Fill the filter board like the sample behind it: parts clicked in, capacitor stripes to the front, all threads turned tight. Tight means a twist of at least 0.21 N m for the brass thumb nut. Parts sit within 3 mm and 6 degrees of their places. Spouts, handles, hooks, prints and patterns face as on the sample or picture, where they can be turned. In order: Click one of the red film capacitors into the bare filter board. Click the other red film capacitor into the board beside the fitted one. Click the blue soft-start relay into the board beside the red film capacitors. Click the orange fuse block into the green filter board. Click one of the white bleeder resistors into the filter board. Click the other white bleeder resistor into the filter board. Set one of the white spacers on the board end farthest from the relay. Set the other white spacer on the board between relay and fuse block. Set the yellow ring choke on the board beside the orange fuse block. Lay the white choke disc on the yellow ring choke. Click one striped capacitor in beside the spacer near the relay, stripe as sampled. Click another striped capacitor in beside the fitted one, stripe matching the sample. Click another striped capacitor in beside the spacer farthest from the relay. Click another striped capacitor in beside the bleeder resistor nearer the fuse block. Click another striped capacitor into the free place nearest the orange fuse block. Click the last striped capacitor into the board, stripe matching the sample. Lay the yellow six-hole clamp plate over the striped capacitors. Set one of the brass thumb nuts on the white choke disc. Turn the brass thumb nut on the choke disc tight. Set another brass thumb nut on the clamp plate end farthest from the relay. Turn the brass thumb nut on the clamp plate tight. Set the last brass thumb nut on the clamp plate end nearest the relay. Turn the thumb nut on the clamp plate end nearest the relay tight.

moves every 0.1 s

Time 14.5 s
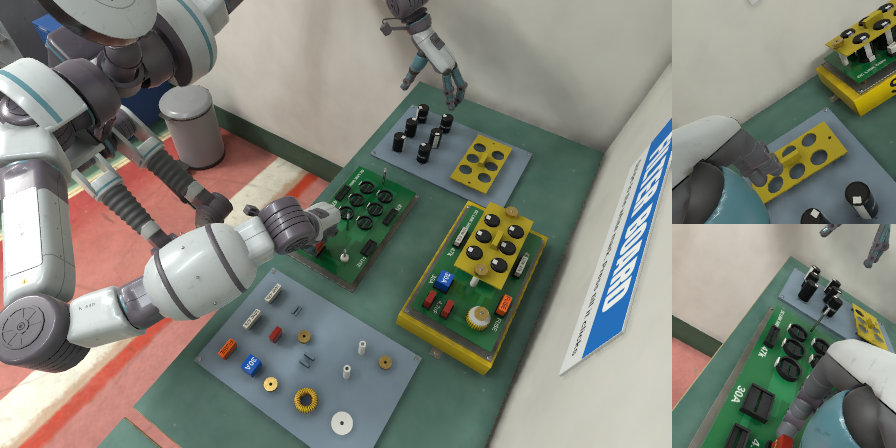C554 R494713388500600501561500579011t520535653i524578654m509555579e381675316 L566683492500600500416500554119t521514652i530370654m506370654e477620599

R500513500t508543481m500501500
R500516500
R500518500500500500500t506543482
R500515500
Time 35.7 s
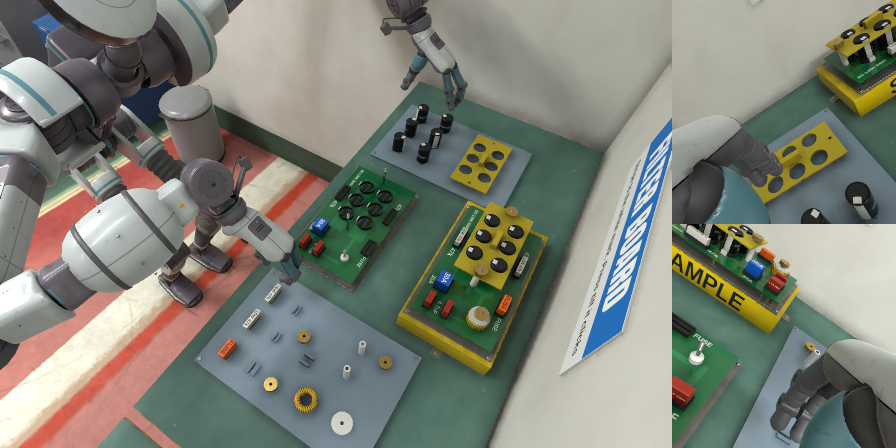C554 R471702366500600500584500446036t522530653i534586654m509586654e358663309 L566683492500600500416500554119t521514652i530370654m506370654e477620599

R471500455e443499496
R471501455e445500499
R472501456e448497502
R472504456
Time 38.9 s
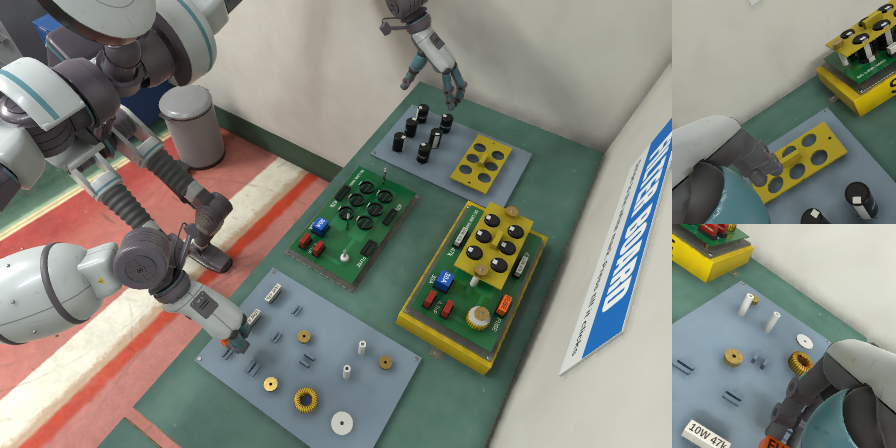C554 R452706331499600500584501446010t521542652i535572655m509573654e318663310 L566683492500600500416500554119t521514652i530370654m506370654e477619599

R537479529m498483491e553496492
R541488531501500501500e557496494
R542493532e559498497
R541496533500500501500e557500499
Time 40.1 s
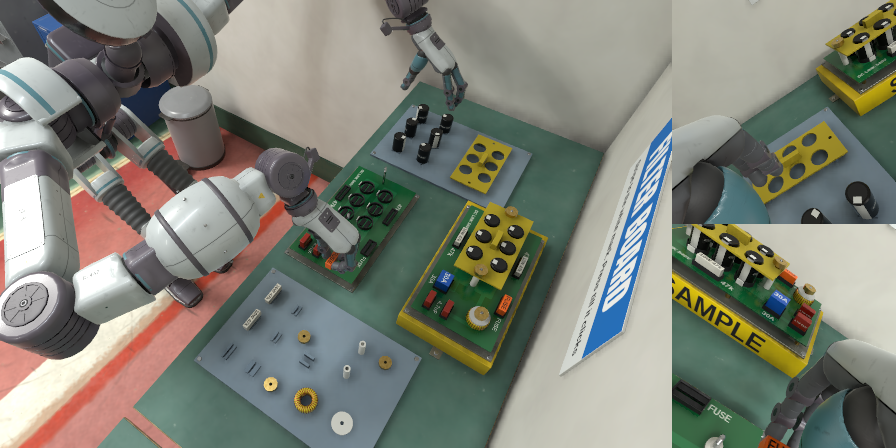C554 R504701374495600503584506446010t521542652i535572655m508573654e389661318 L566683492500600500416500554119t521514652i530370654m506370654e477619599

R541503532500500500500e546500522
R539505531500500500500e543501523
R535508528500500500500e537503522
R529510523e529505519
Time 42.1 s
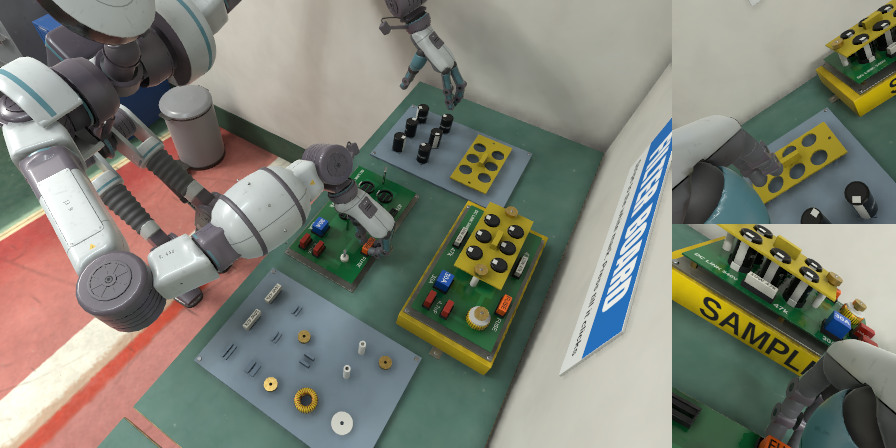C554 R524714390499600503581502442010t521542652i535571654m508572654e413669332 L566683492500600500416500554119t521514652i530370654m506370654e477619599

R500509500
R500503500
R500502500
hold
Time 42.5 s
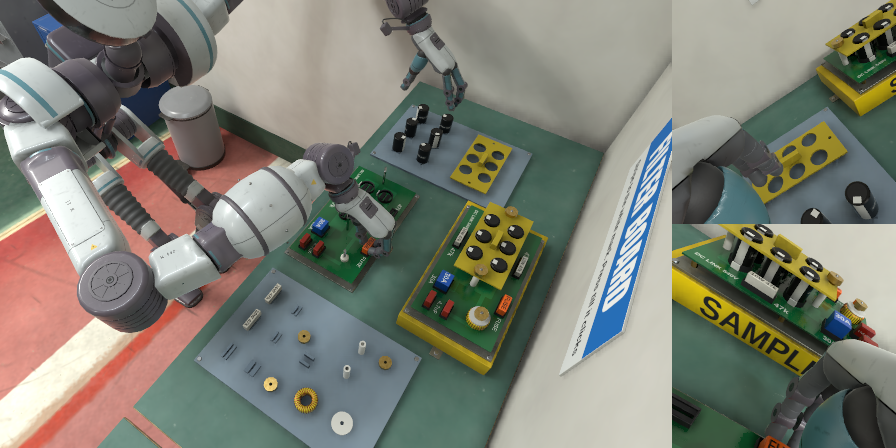C554 R524714390498600503581503442010t521542652i535572655m508572654e413668332 L566683492500600500416500554119t521514652i530370654m506370654e477620599

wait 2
R500502500t503526490i497487495m499487494
R500501500t501509497i499496498m500496498
Rt500499500i500501500m500501500
R500498500
R499486500
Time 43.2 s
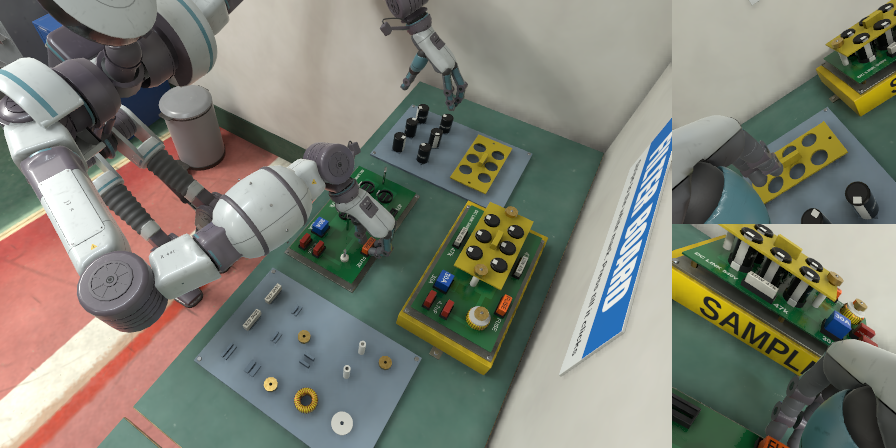C554 R524713390497600503581504442014t521540653i535574655m508574654e413668332 L566683492500600500416500554119t521514652i530370654m506370654e477620599

R495474498500500499500t500500499i500501500m500500499
R480473490499500498500t500498500i500503500m500502500e482485487
R465481482499499499500t500493501i500508500m500507501e467488478
R456488477499499499500t500493501i499508500m500508501e459494475
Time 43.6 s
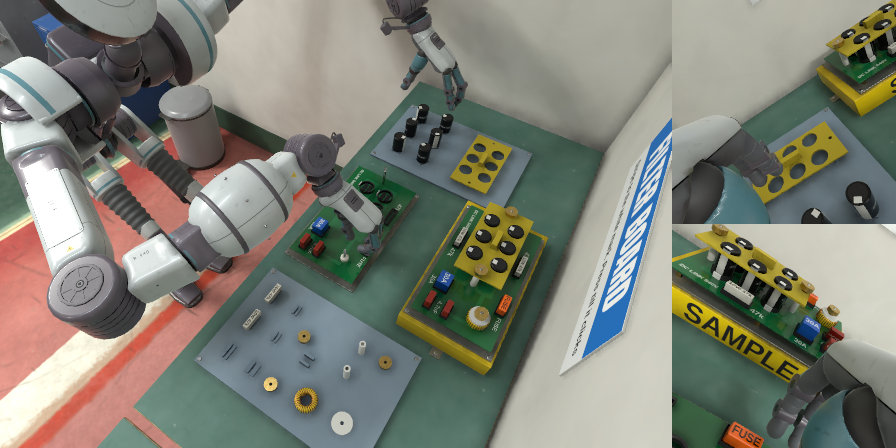C554 R514703385500600501582501443022t521536653i535579655m508579654e405663327 L566683492500600500416500554119t521514652i530370654m506370654e477619599

R455494476499499499500e455499475
R455498476499499499500e454501478
R455499476499499500500m501501500e451501479
R454501476499499500500e450501482
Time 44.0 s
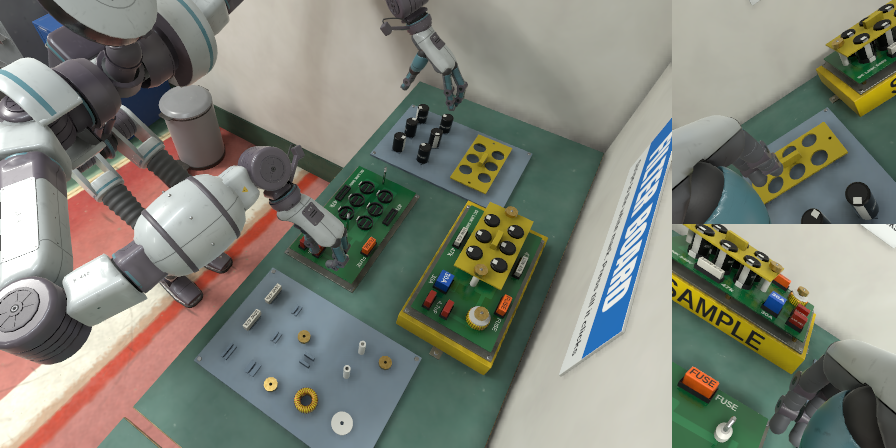C554 R494702374502600499583498444029t521533653i534582655m509583655e385663316 L566683492500600500416500554119t521514652i530370654m506370654e477620599

R454502476499499499500e447501484
R455503476499499499500e447501487
R457505477499499499500e446502489
R462509481e452503493
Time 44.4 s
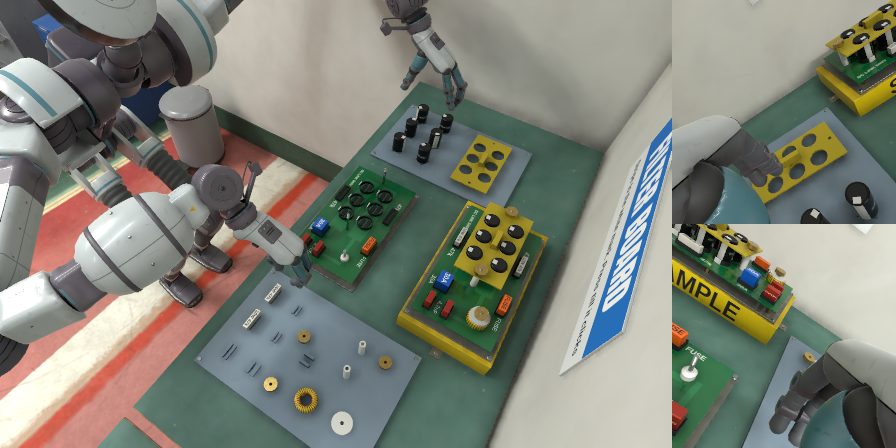C554 R478704365505600497583495445029t521533653i534582655m509583655e362664310 L566683492500600500416500554119t521514652i530370654m506370654e477620599

R468512484499499500500e459504496
R480516489e472505498
R490518495500500500500
R497512498
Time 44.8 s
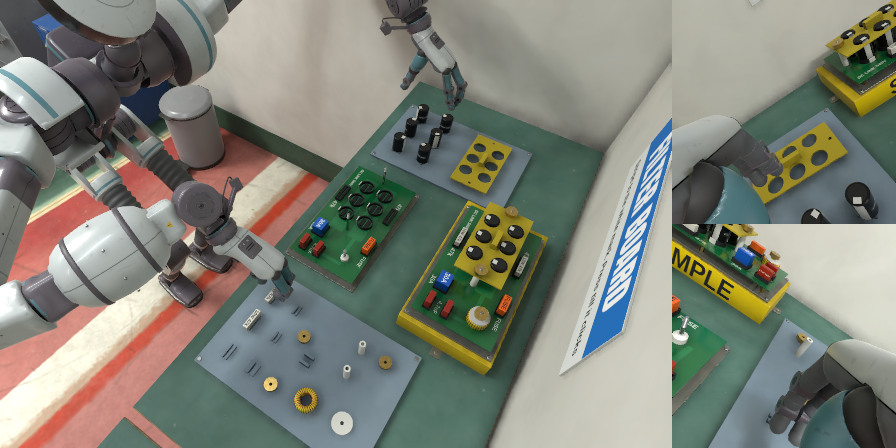C554 R468711360506600497584493446029t521533653i534582655m509583655e348666309 L566683492500600500416500554119t521514652i530370654m506370654e477619599

hold
hold
hold
R500507500t500503500i500496500m500496500
R501514500t500504500i500494500m500494500
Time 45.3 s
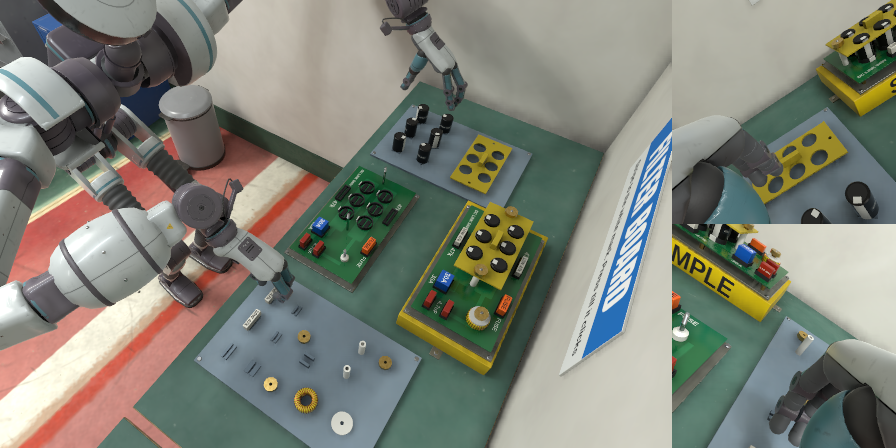C554 R468712360505600497584494446028t521533653i534582655m509582655e348667309 L566683492500600500416500554119t521514652i530370654m506370654e477619599

R501515500t500504501
R500512500t500504501i500494500m500494500
R500509501t500504500i500494500m500494500
R500506501t500506500i500494500m500494500
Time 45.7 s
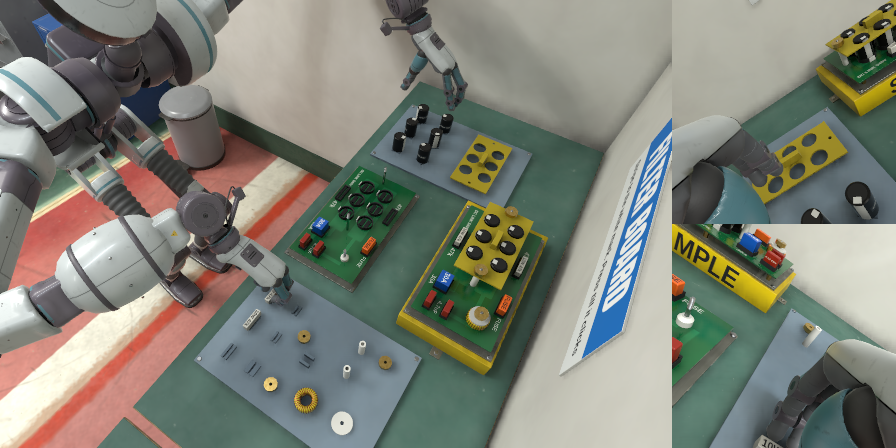C554 R468717360505600497584494446015t521539654i534574655m509574655e348670309 L566683492500600500416500554119t521514652i530370654m506370654e477619599

Rt500506500i500494500m500494500
Rt500506500i500494500m500494500
Rt501507497i499496498m499496497
Rt502521492i497490495m498490494
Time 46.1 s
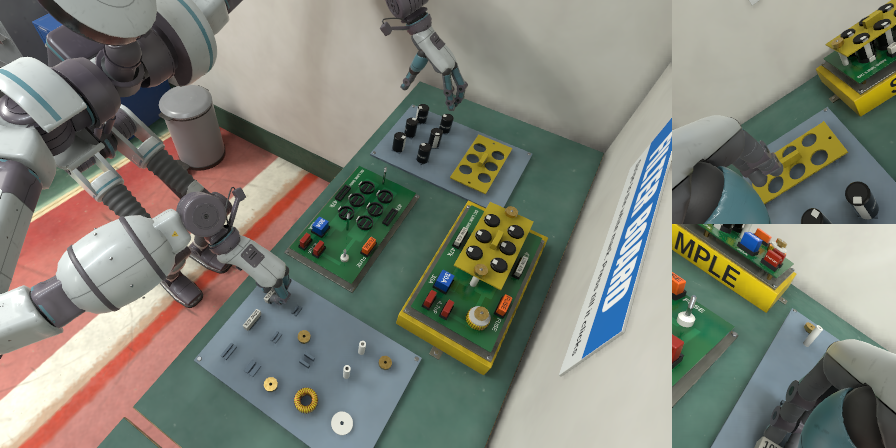C554 R468718360505600497584494446008t521541654i534570656m510570656e348670309 L566683492500600500416500554119t521514652i530370654m506370654e477619599

Rt504534485i496484492m498485491
Rt505536484i497482492m499483491
R500497500
R500486500t505534485
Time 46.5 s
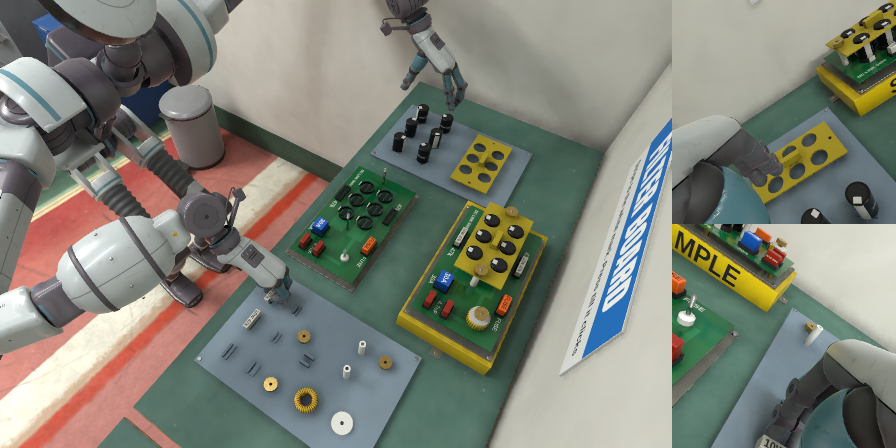C554 R468718360505600497584494446006t522544653i535570654m511570654e348670309 L566683492500600500416500554119t521514652i530370654m506370654e477619599

R503474503e507486499
R512466509m496482491e520483500
R521466516500500501500e534485502
R531476522e546489505
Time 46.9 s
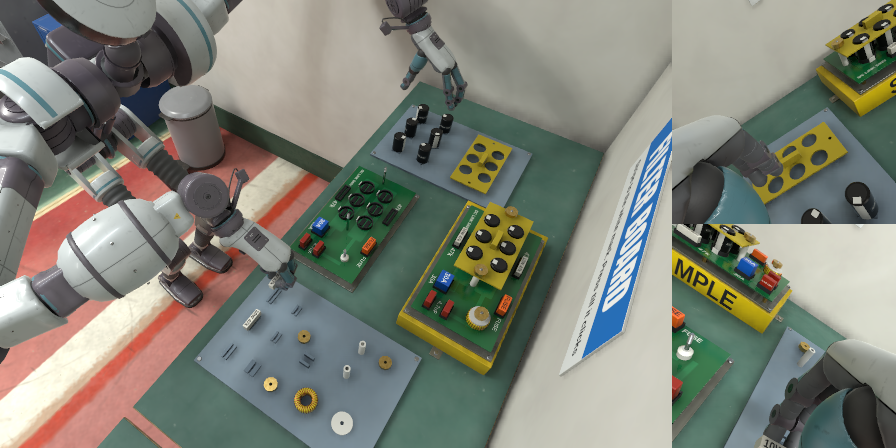C554 R473705363505600497584494446006t522544653i535569654m512570655e356664309 L566683492500600500416500554119t521514652i530370654m506370654e477619599

R537489527501500501500e554495509
R540496529501500501500e557498513
R540498529500500501500e555499515
R540499530e552499517
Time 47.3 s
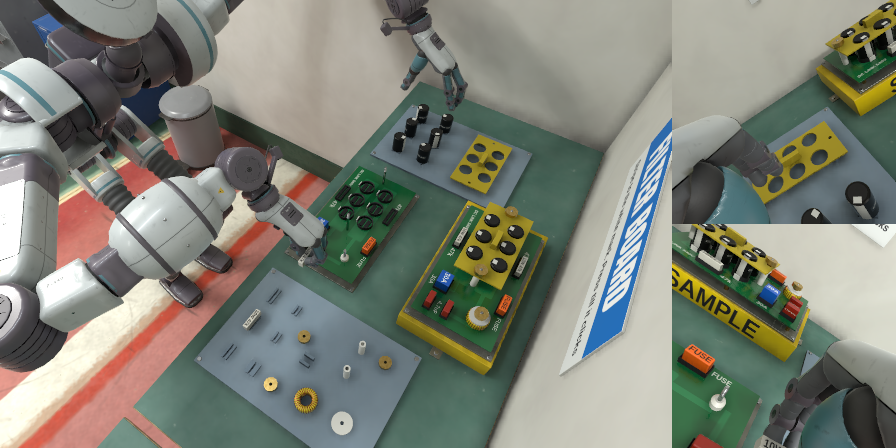C554 R487702374503600498584496446006t522544653i535569654m512570655e379662314 L566683492500600500416500554119t521514652i530370654m506370654e477619599

R539500530500500500500e548500518
R540500530e548499521
R540501529500500500500e545499522
R540501529501500501500e544499524
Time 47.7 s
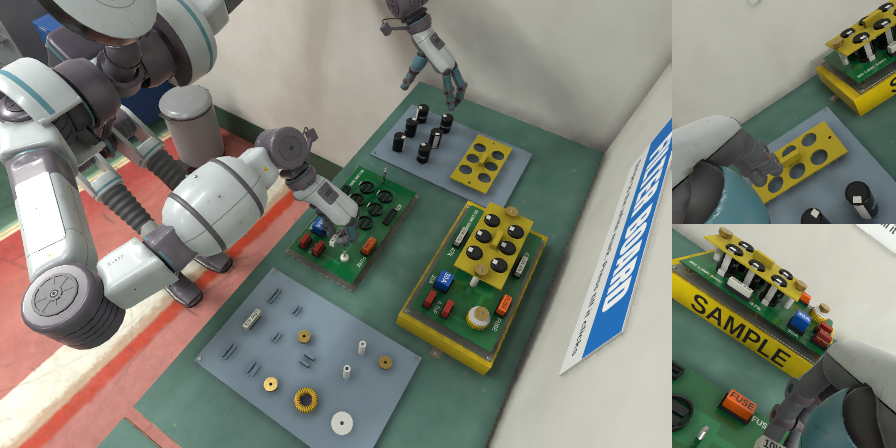C554 R506702389502600498584497445006t522544653i535569654m512570655e400662324 L566683492500600500416500554119t521514652i530370654m506370654e477619599

R539500529e542499526
R539500530e540499527
R539499530t505534485m495481490e538498529
R539501529500500500500e537499530
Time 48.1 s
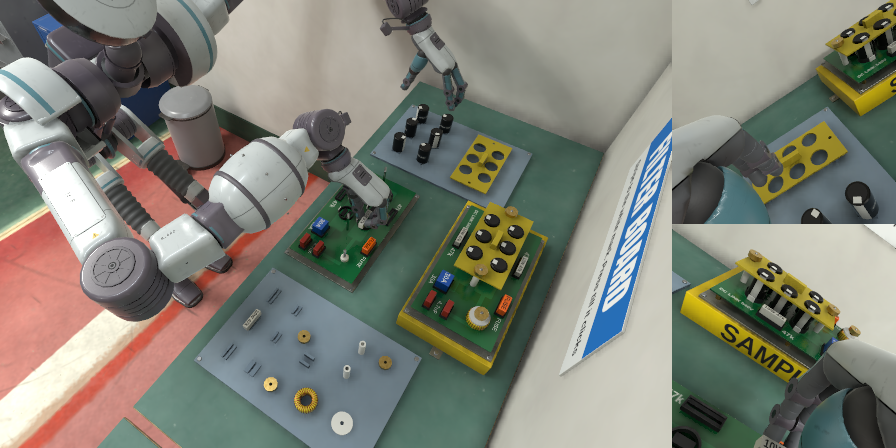C554 R523702402501600499584499445006t522544653i535569654m511570655e418661336 L566683492500600500416500554119t521514652i530370654m506370654e477619599

R538502527e534500530
R532508524e527504526
R526512519500499499500e520505521
R515517511e511509512
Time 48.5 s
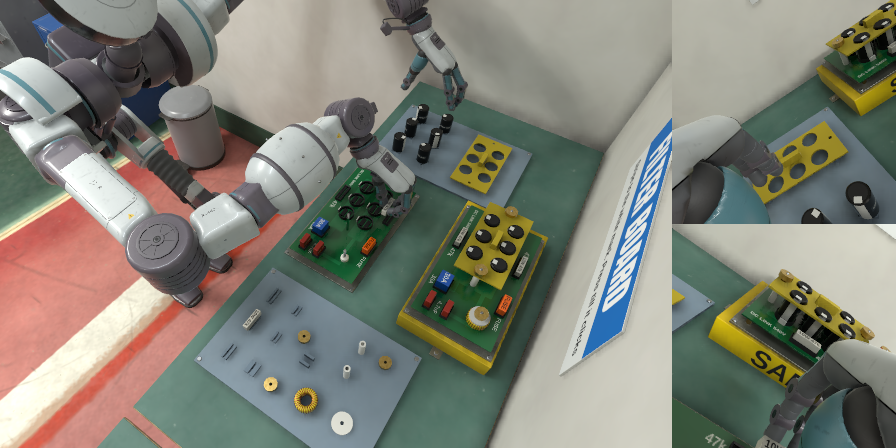C554 R537705413500600499584500446006t521544653i535569654m507570655e431662348 L567683492500600500416500554119t521514652i530370654m506370654e477619599

R506518504501500499500e503510504
R501512500
R500504499
hold
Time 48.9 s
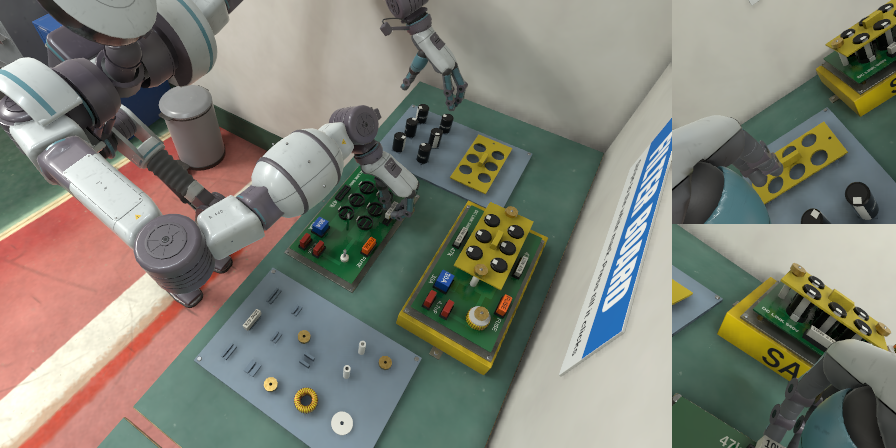C554 R539710414500600500584500446006t521544653i535569654m507570655e432665350 L566683492500600500416500554119t521514652i530370654m506370654e477619599

hold
R500504500500501500500
R499509500499502500500
R499511500
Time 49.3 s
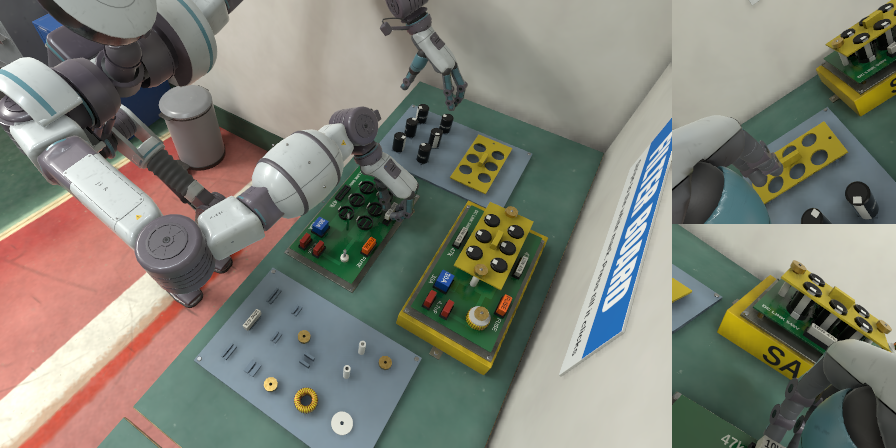C554 R539712414500600500583500444006t521544653i535569654m507570655e432666350 L566683492500600500416500554119t521514652i530370654m506370654e477619599

R500510500i495482492
R500510499
R499513500
R499516500
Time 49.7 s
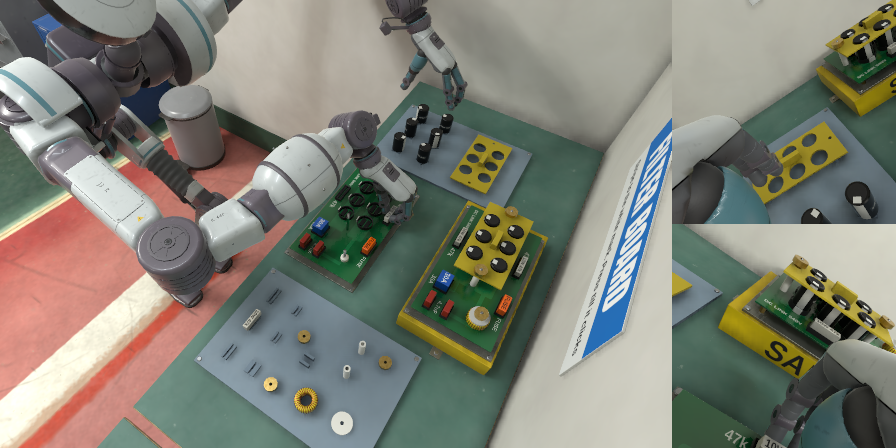C554 R539714414501600499583499444006t521544653i534570654m507570654e432668350 L566683492500600500416500554119t521514652i530370654m506370654e477619599

R500518500
R499517500t505535485i496482493m501484492
R499515500501500501500
R500510500
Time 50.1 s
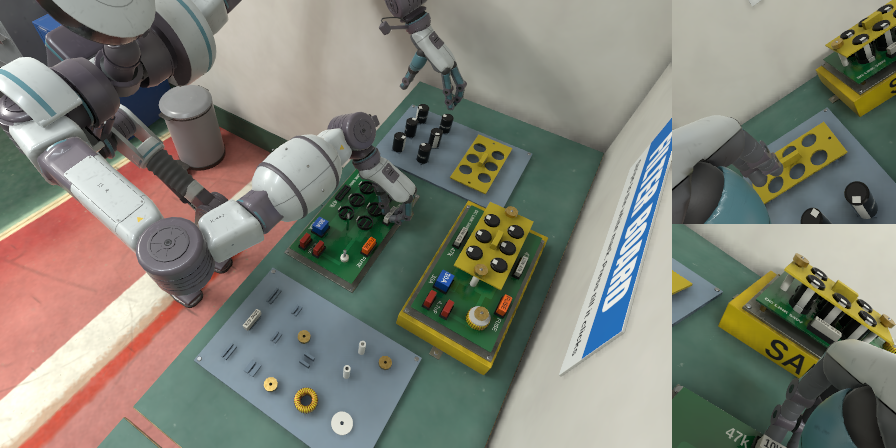C554 R539715414502600499583498444005t522544653i534569654m509569653e432668350 L566683492500600500416500554119t521514652i530370654m506370654e477619599

R500504500e500497499
R500503500e500496499
Re500499500
hold
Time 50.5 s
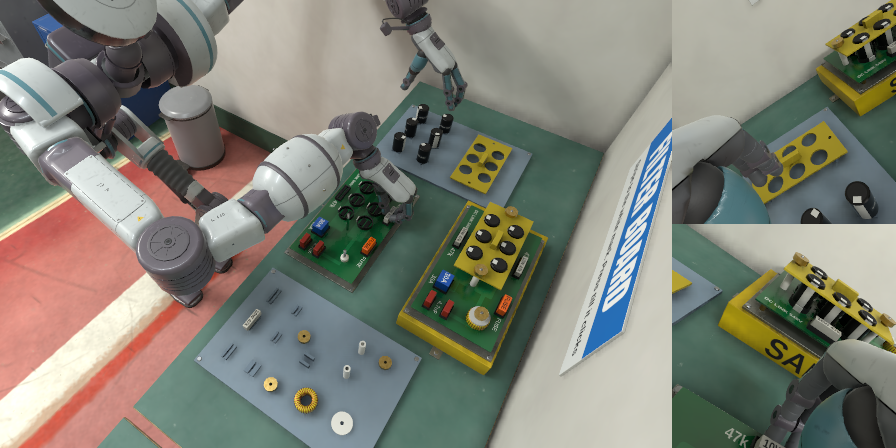C554 R539715414501600499583499444006t522543653i534569655m511569653e432667350 L566683492500600500416500554119t521514652i530370654m506370654e477620599

hold
R500502501t503527490i497487495m497488495
Rt501509497i499495498m499496498
R500501500t500499500i500501500m501500500
R500499500m501501500
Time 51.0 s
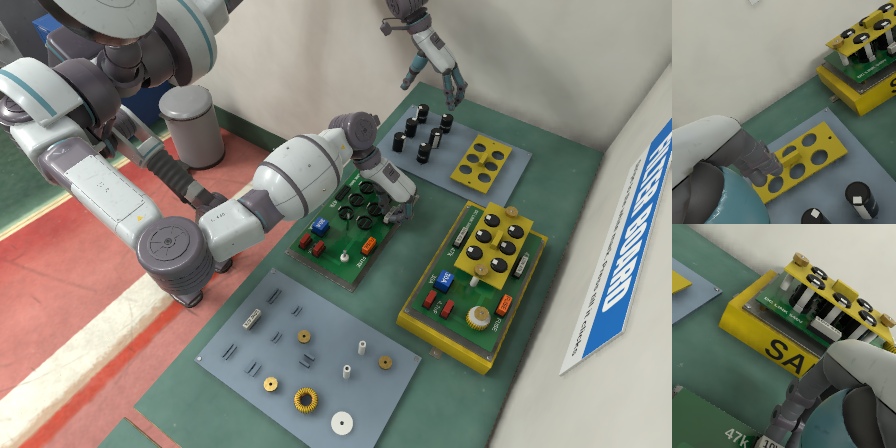C554 R539715414501600499583499444008t522542653i534570655m510570653e432667350 L566683492500600500416500554119t521514652i530370654m506370654e477620599

R499486500500500500500i500501500
R497472498499500500500t500500499i500501500m500500499
R485467488t500498500i500503500m500503500
R472473477t500494501i500508500m500507501e476486475
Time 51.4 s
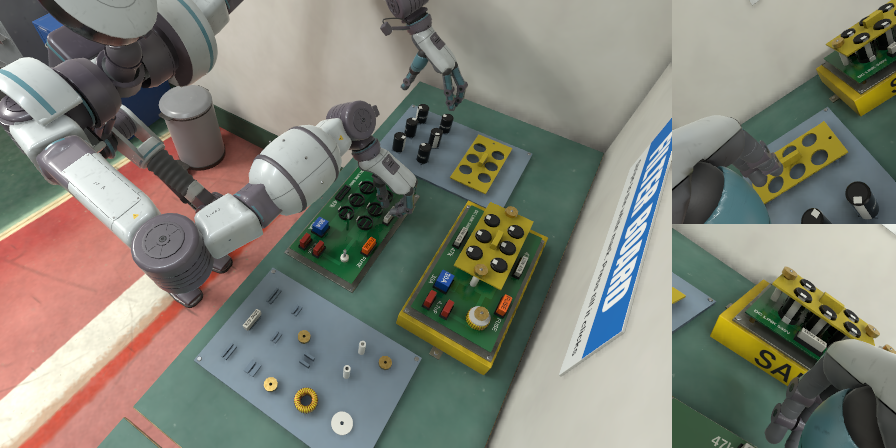C554 R536705412501600498583498444011t522541653i534572655m511571653e430663348 L567683492500600500416500554119t521514652i530370654m506370654e477620599

R465482469500500499500t500491501i499510500m499511501e467491468
R462490466t499494500i499508500e463496467
R460496466m499505500e460500467
R460497467e459500469
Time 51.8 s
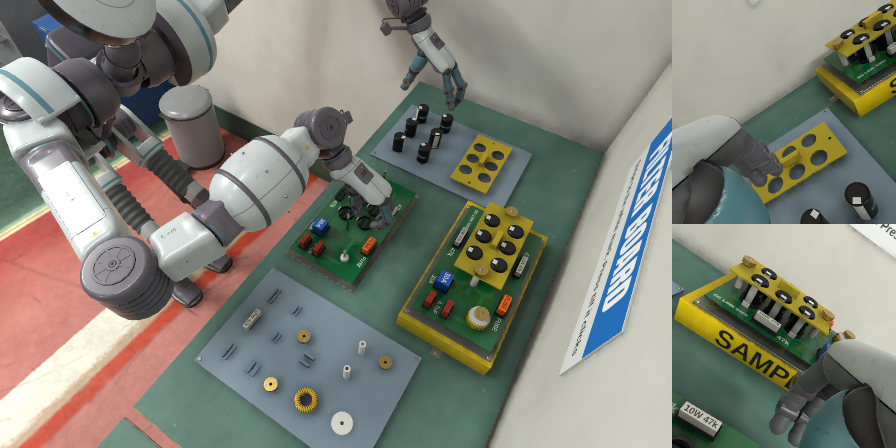C554 R520700398503600498583497444028t521533653i533582655m510582654e415660333 L566683492500600500416500554119t521514652i530370654m506370654e477620599

R460499467500500500500e458501472
R460500466e453501472
R460500465e453501475
R460500465499499501500e450502476
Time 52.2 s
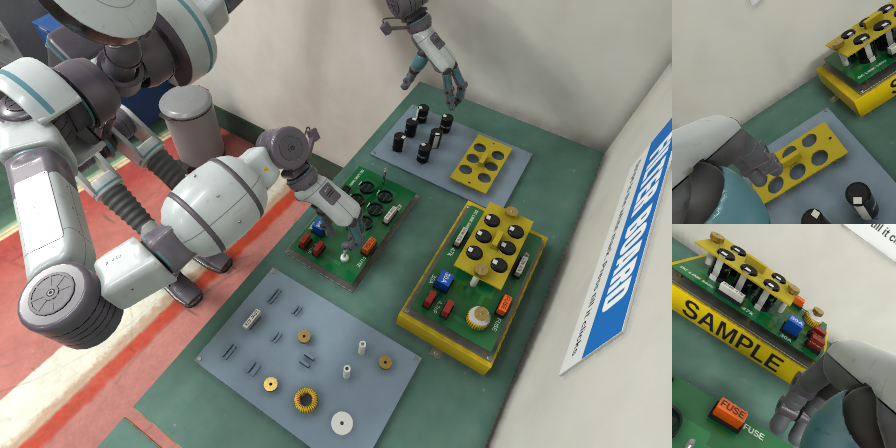C554 R503699383504600498583496445029t521533653i533582655m510582654e395661321 L566683492500600500416500554119t521514652i530370654m506370654e477620599

R460501467e450502479
R461500467500500500500e447501481
R460501467e446501484
R460500466500500500500e445500487
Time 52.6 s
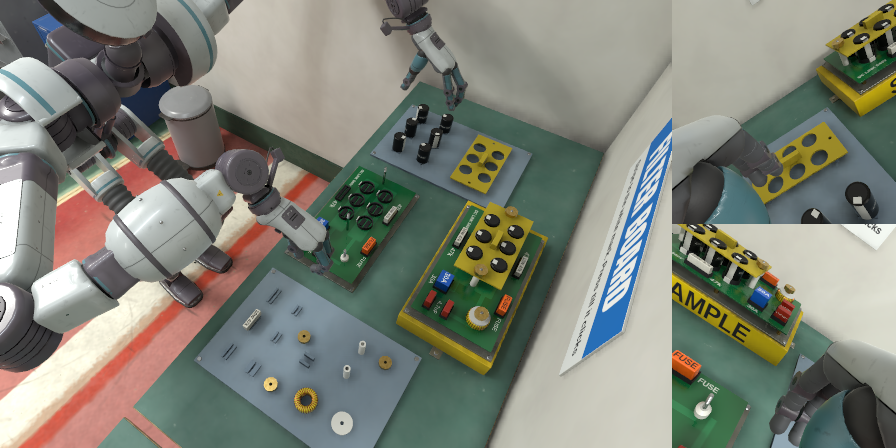C554 R486700368504600497583495445029t521533653i533582655m510582654e372662312 L566683492500600500416500554119t521514652i530370654m506370654e477620599

R460501467e443500489
R461503467e443501492
R462505467499500500500e442502495
R463508468e443502498
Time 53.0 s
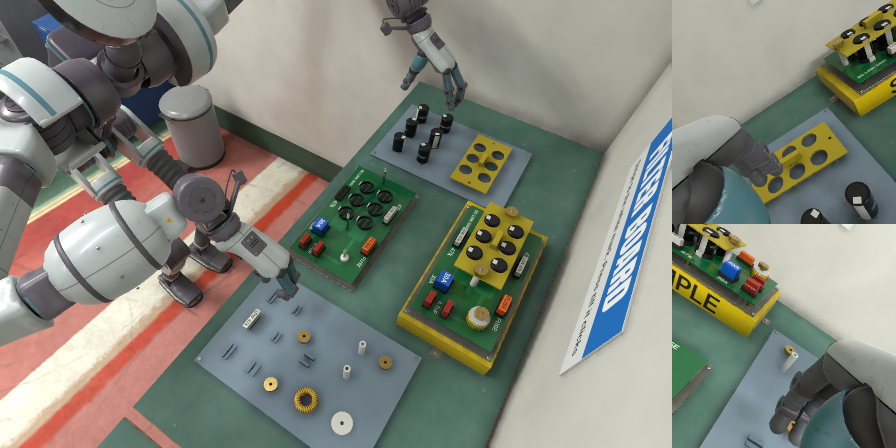C554 R469701354505600496584494445029t521533653i533582655m510582654e347662308 L566683492500600500416500554119t521514652i530370654m506370654e477620599

R467513473500500500500e450503501
R474518479e459504502
R485520487500500500500
R494520494
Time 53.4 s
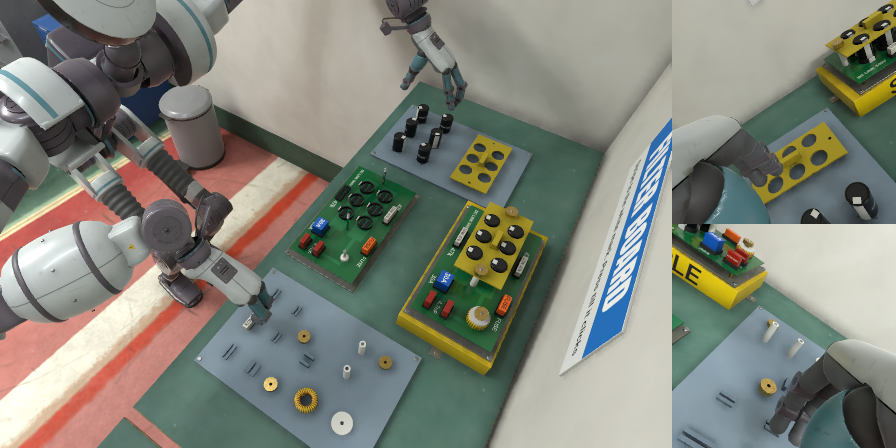C554 R458708344505600496584494446029t521533653i533582655m510582654e330664309 L566683492500600500416500554119t521514652i530370654m506370654e477620599

R499513499
hold
hold
hold
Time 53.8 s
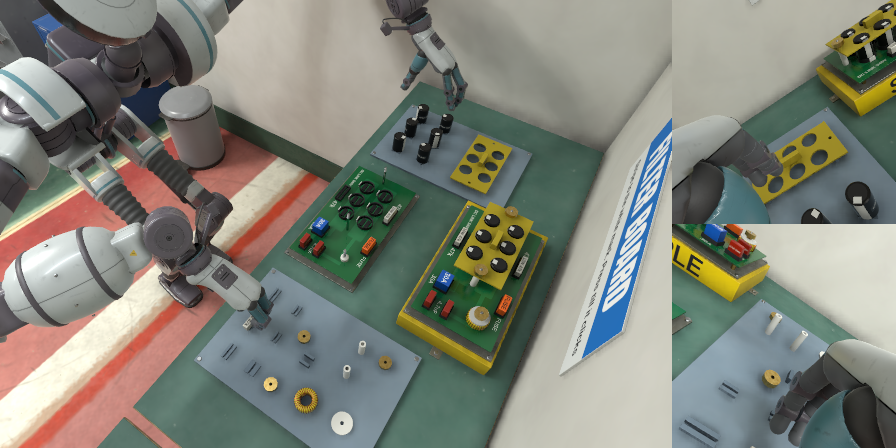C554 R458711344505600496584494446029t521533653i533582655m510582654e329665309 L566683492500600500416500554119t521514652i530370654m506370654e477619599

R500507499t500503500i500496500m500497500
R500514499t500505500i500494500m500496500
R500515500i500494500m500495500
R500512500t500504500i500494499m500495500
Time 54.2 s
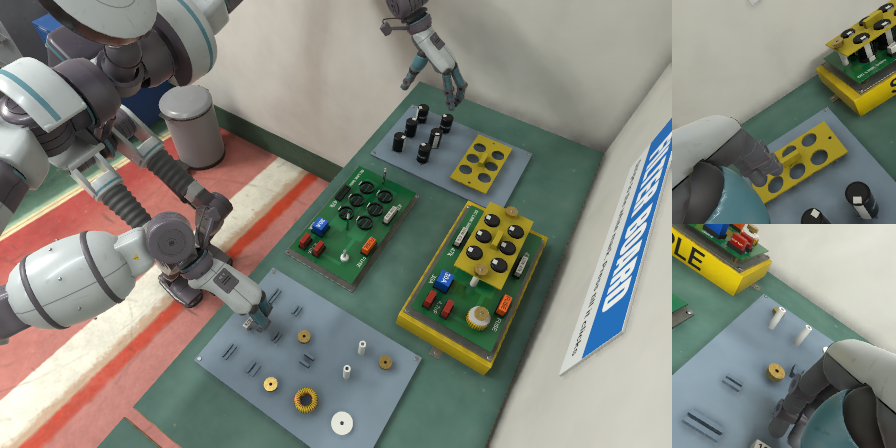C554 R458715344505600496584494446020t521537653i533577655m510579654e329667309 L566683492500600500416500554119t521514652i530370654m506370654e477619599

R500509500t500504500i500494499m500495500
R500505500t500504500i500495500m500495500
Rt500504500i500496500m500495500
Rt500504500i500498500m500495500
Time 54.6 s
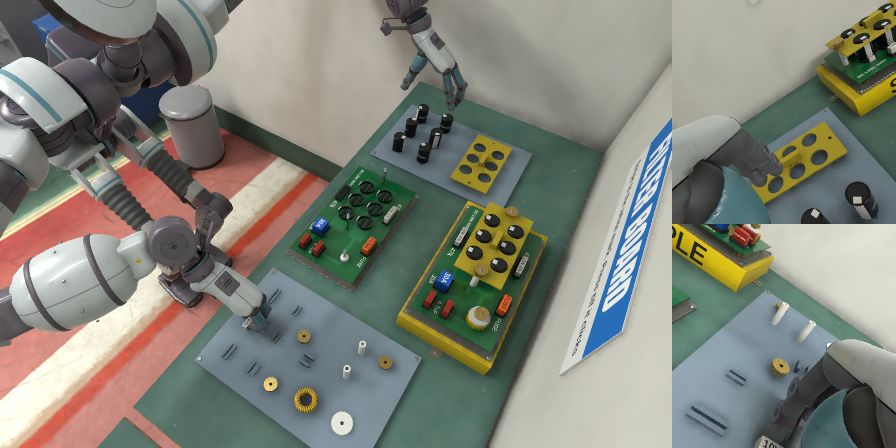C554 R458718344505600496584494446010t521541653i534572655m510573654e328668309 L566683492500600500416500554119t521514652i530370654m506370654e477619599

Rt500500499i500499500m499500500
Rt501513496i499493498m499495497
Rt503526490i498487495m499489494
Rt504535485i497482492m499484492
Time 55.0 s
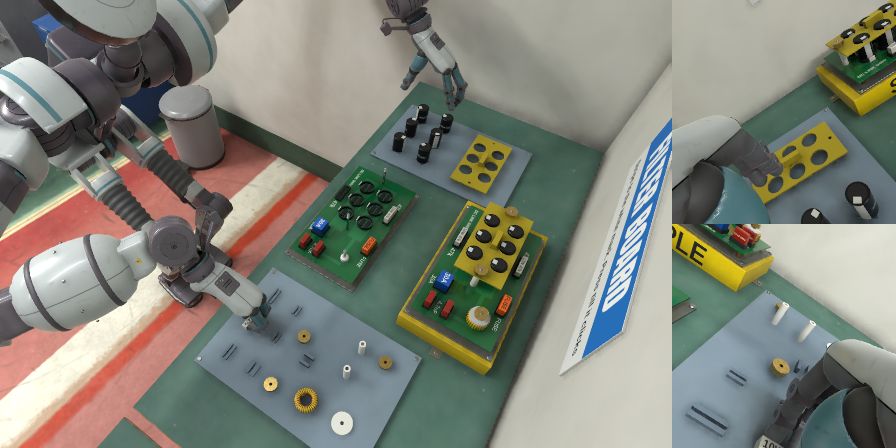C554 R458718344505600496584494446007t521544652i534571655m509571654e329668309 L566683492500600500416500554119t521514652i530370654m506370654e477619599

R500498500
R500487501i496482493m498484492
R502474505
R509468516m497483492e519488497
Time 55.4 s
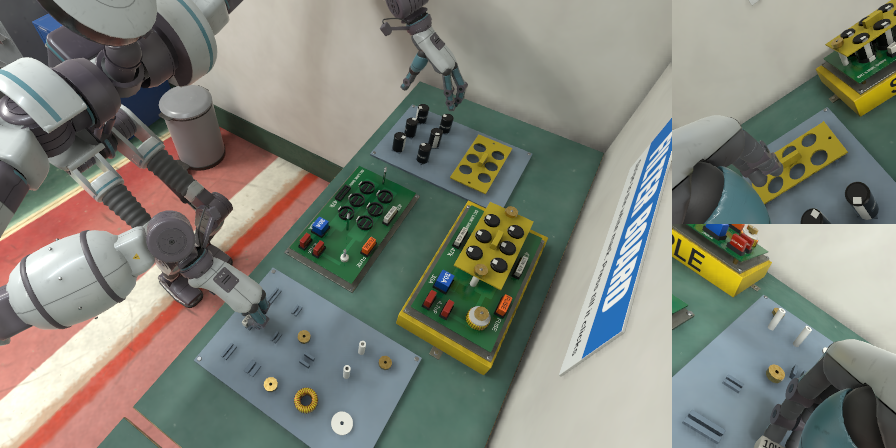C554 R458712345505600496584494445006t521545652i534570655m510571654e329667309 L566683492500600500416500554119t521514652i530370654m506370654e477619599

R517470528e536488497
R523478537500500501500e547492497
R525486540e553496500
R525493542501500501500e555498503
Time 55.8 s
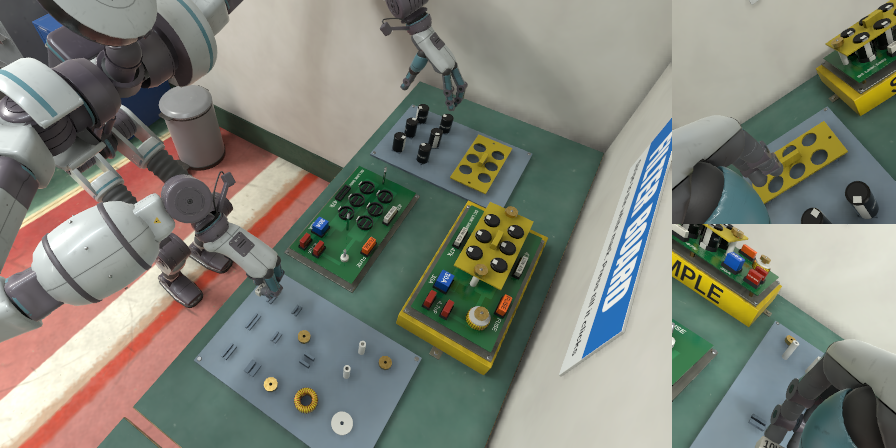C554 R466703359505600496584494445006t521544652i534570655m508571654e348663308 L566684492500600500416500554119t521514652i530370654m506370654e477620599

R525495543e554498505
R525498543500500501500e556499508
R525499543e556500511
R526500543e554500513
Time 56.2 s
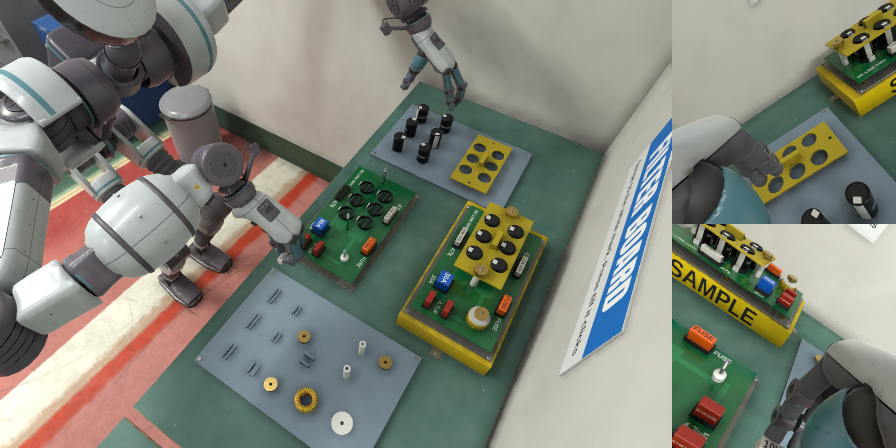C554 R477701378504600497584495445006t521544652i534570655m508571654e372662312 L566683492500600500416500554119t521514652i530370654m506370654e477619599

R525501543501500500500e552498516
R525500542
R525500542
R525500543e550499524
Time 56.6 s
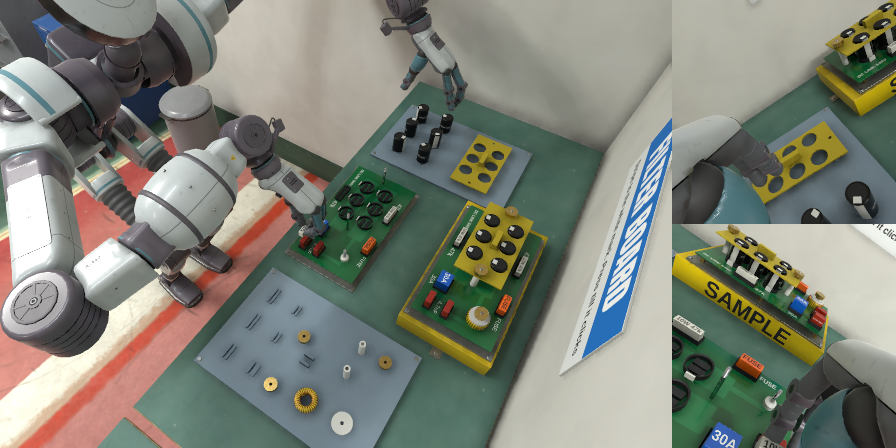C554 R488701396503600498583496445006t521544652i534570655m508571654e394662321 L566683492500600500416500554119t521514652i530370654m506370654e477619599

R525500543500500501500t505533486i496482492e549497527
R525500543e546498528
R525502543e543500529
R524504542501500500500e540501530
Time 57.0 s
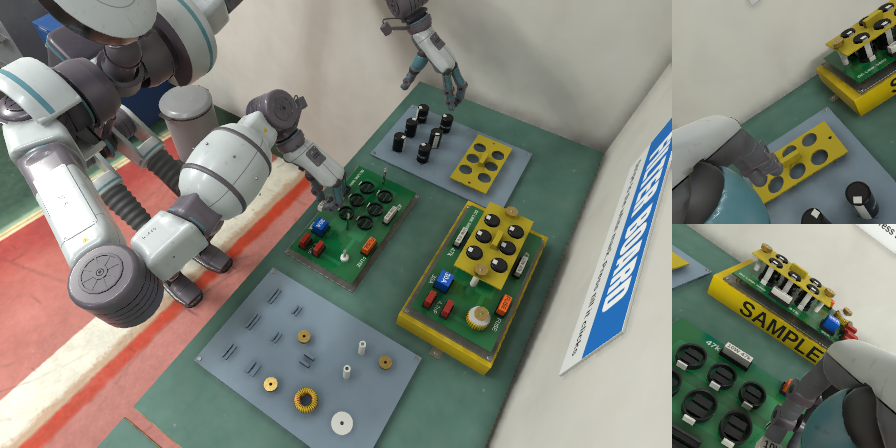C554 R498702415502600498583497445006t521544652i534570655m508571654e415662333 L566683492500600500416500554119t521514652i530370654m506370654e477619599

R524504540e537502531
R521507535e531503528
R517511529e523505522
R510515518
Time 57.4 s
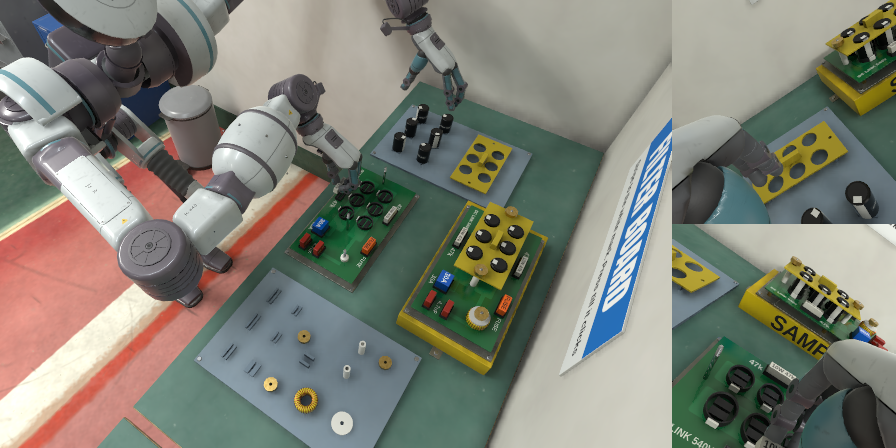C554 R507705431501600499583498445006t521544652i534570655m508571654e428663346 L566683492500600500416500554119t521514652i530370654m506370654e477619599

R504517509
R501511502
R501503500
R500500500
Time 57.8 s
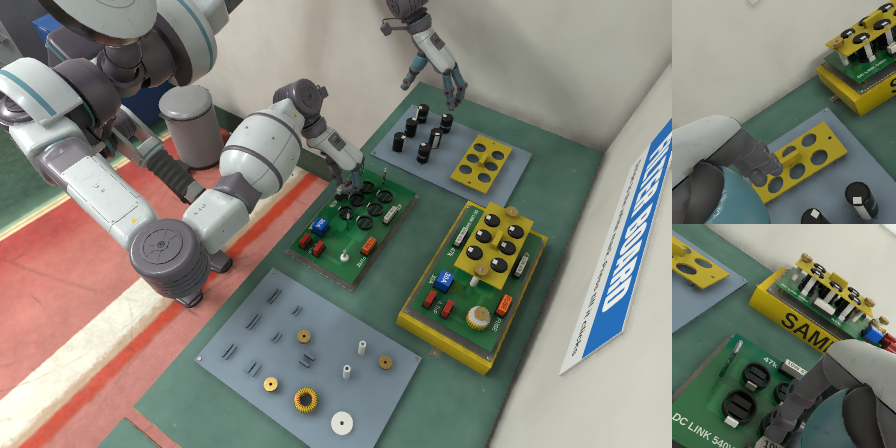C554 R509709433502600499583498445006t521544652i534570655m508571654e430666348 L566683492500600500416500554119t521514652i530370654m506370654e477619599

hold
R500501500
R500505500500501499500
R499508500499503498500i496481492
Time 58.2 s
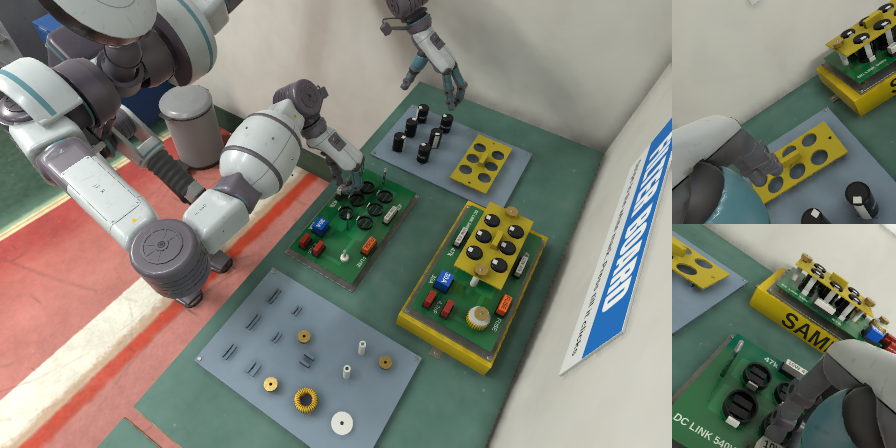C554 R509710433503600499583497444006t521544652i534570655m508571654e430666348 L566683492500600500416500554119t521514652i530370654m506370654e477619599

R499510500
R500510501
R500511500
R500513500e499504499
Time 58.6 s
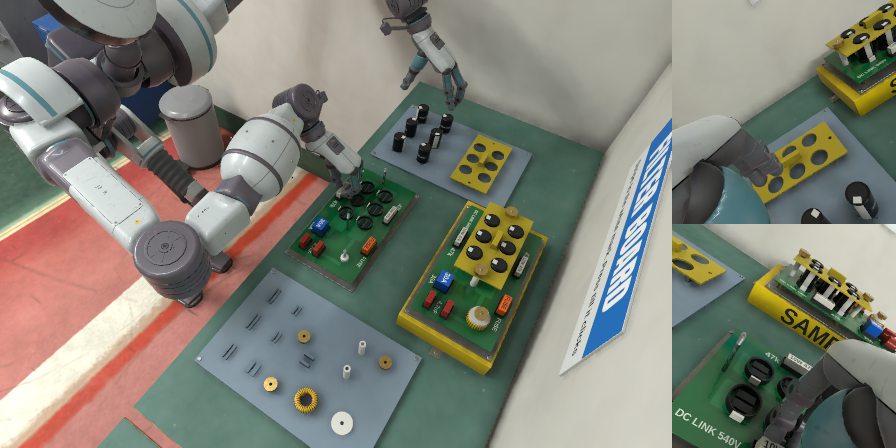C554 R508714433504600498582495443006t521544652i534570655m508571654e430668348 L566683492500600500416500554119t521514652i530370654m506370654e477619599

R500516500
R500516500
R500516499t505534485i496483493
R500515499
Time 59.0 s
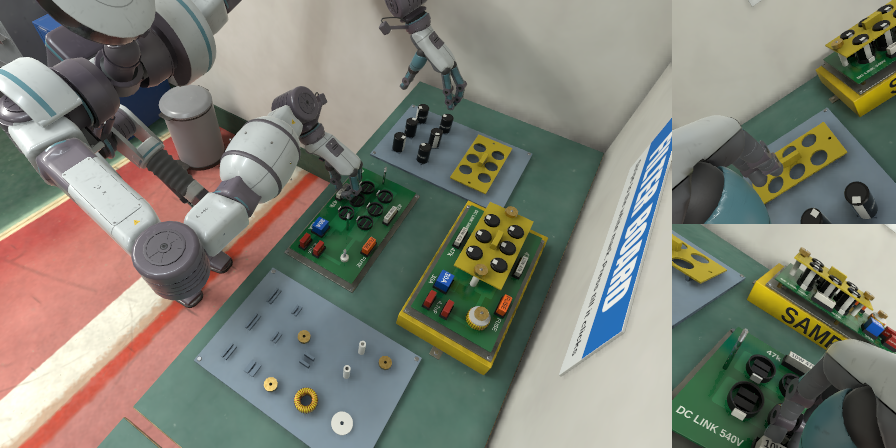C554 R508715433505600498582495443005t521545652i534570654m508571654e430669348 L566683492500600500416500554119t521514652i530370654m506370654e477619599

R500509500
R500503500
R500503500
R500503500
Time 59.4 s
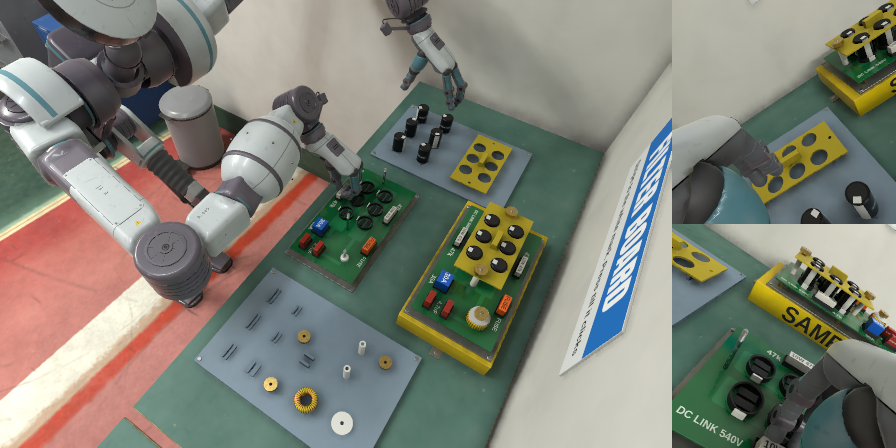C554 R508715433504600498582496443006t521544652i534570655m508571654e430669348 L566683492500600500416500554119t521514652i530370654m506370654e477620599

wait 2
R500502500t504526490i497487495m500488494
R500501500t501509497i499496498m500496498
Rt500499500i500501500m499500500
R500498500m499500500
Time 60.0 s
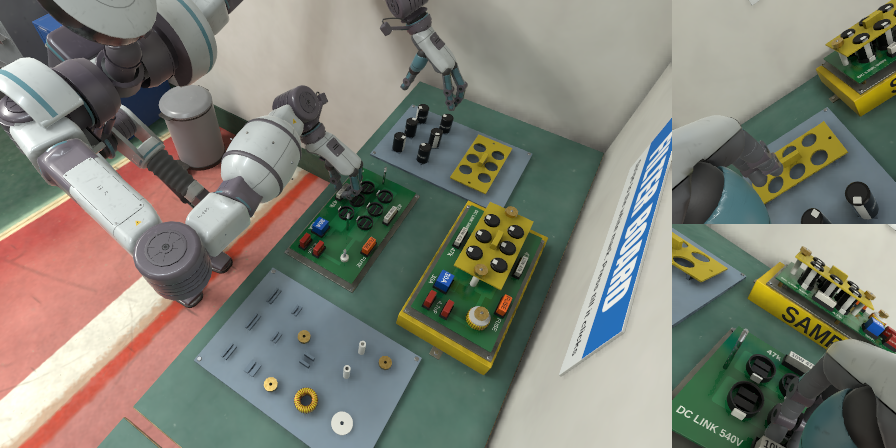C554 R508715433504600498582496443008t521543652i534571655m508572654e430669348 L566683492500600500416500554119t521514652i530370654m506370654e477619599

R500485499m500501500e500489499
R500471497t500500499i500501500e499482497
R501462487t500497500i500503500m500503500e494478492
R501463473t500493501i500508500m500507500e486480485
